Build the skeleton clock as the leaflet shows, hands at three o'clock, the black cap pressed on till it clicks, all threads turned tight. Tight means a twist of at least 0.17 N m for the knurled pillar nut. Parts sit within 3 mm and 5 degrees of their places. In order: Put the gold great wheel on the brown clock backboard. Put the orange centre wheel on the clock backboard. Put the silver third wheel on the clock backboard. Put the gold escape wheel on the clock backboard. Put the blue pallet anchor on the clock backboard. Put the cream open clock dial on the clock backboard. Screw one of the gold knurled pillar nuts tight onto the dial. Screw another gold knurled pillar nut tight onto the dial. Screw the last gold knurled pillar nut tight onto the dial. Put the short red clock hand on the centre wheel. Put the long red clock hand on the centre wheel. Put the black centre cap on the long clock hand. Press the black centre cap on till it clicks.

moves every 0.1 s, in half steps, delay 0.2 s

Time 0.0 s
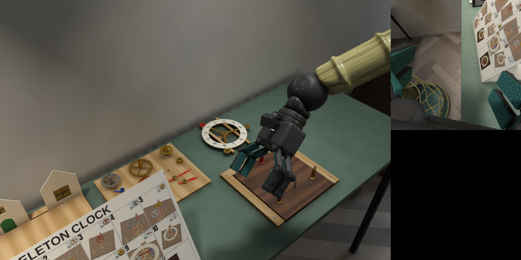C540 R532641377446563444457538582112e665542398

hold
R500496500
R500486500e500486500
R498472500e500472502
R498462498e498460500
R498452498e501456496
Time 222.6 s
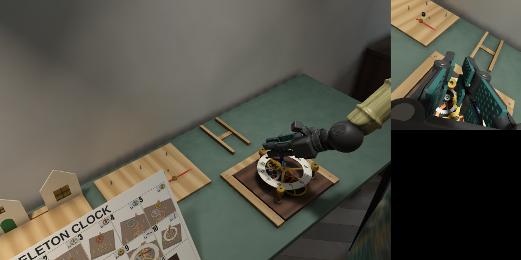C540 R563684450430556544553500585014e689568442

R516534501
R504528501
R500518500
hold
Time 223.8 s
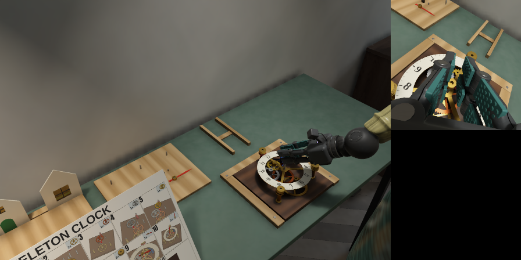C540 R573693451429556542551500586014e700577437

R498528499
R498528499e486512512
R498522499e486508510
R500512500e492504506
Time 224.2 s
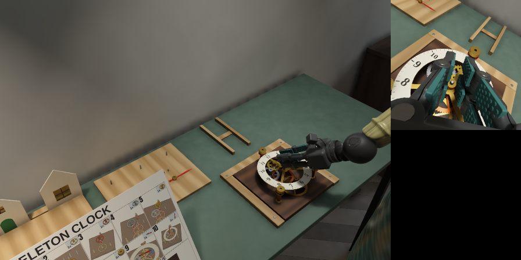C540 R573697451429556542551500586014e699580439

Re497502501
hold
hold
R499500497501500498512
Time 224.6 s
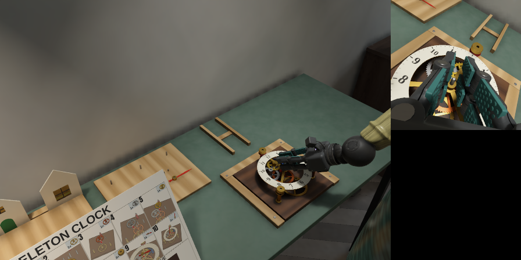C540 R573700451428556542550500586014e697582440

hold
R498498499
hold
R500498500
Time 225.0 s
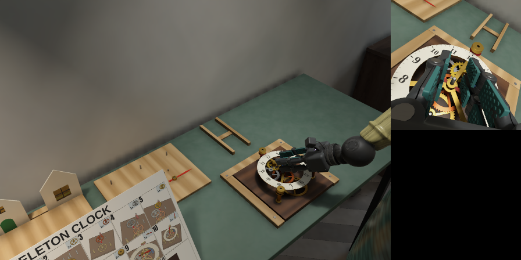C540 R573700451429557542550500586026e696581441

R500496500
R498490499
R499478497
R501468498500500500524
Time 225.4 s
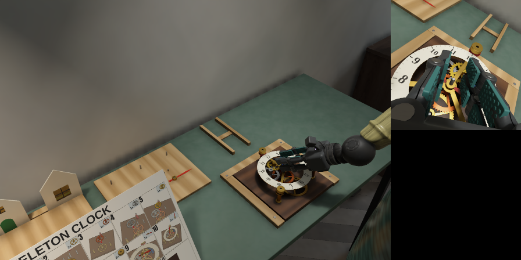C540 R573700451429557542550500586026e697581440

R501468498
R499474497
R498486499
hold
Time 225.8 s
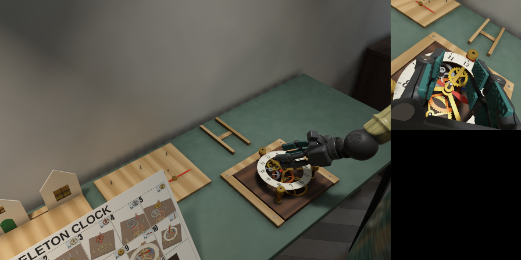C540 R573694451429557542550500586044e699577438

R500500500
hold
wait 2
R498480499
R496462499499496497500
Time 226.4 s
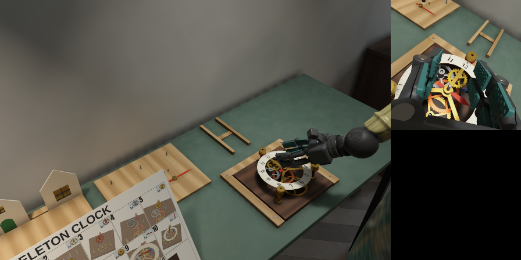C540 R573692451429557542550500586050e700576438

R475460498494488492500
R453474497491478482500
R430494501492474479500
R422510502492472479500
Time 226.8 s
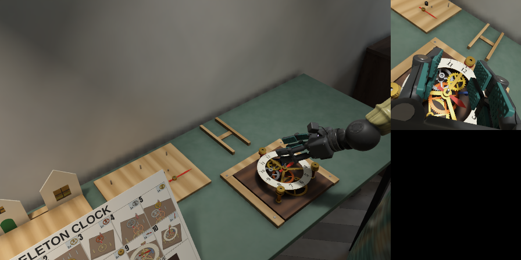C540 R571686451429559538547500588050e698569437

R423512498493472477500
R427512499493472477500
R424512501495474477500
R423512503497474478500
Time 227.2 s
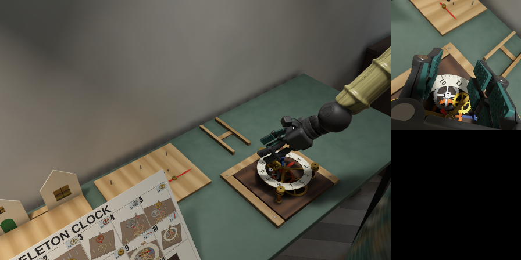C540 R555687451433572519527500596050e669551445

R424512501497472476500
R426512501499472477500
R426512501501474477500
R426512501501474477500
